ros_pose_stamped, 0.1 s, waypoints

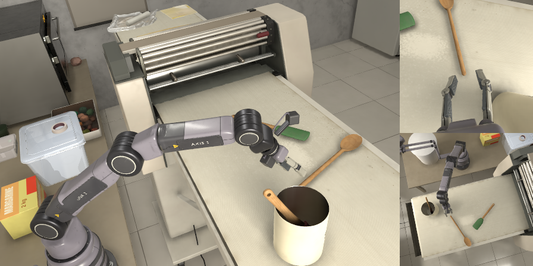R 614 -244 89, 57 -3 -82, 31 -92 25, 36. Camera 253 -750 678, 21 77 -60, 93 -35 -12
pose: {position: {x: 0.6136, y: -0.2441, z: 0.0890}, orientation: {x: 0.935, y: 0.189, z: 0.290, w: 0.073}}
gripper: {position: 0.0365}

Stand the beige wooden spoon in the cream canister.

pose: {position: {x: 0.6505, y: -0.2333, z: 0.0677}, orientation: {x: 0.912, y: 0.122, z: 0.388, w: -0.049}}
